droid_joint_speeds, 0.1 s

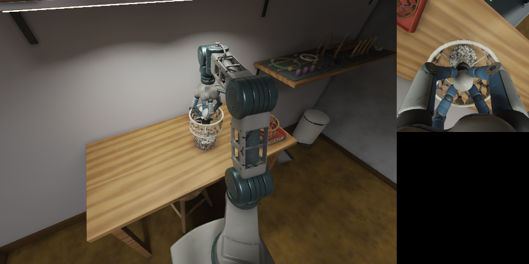R joints 30 -29 14 84 -1 82 -87, 590 -88 218, 0 0 -100, 7 100 0, 38, tips 0 -28 156, 29 0 157, 0 29 157, -29 0 157. Torso joints 524. Base. Head -18 45. Camera 17 137 699, 67 -22 -71, -31 -95 0

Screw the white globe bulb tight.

[-0.24, 0.35, -0.09, 0.12, 0.00, -0.04, 1.91, 0.85, 0.000, 0.000, 0.000, 0.000, 0.000, 0.000, 0.000, 0.000, 0.000, 0.000, 0.000, 0.000, 0.000, 0.000, 0.000, 0.00, 0.00, 0.00]
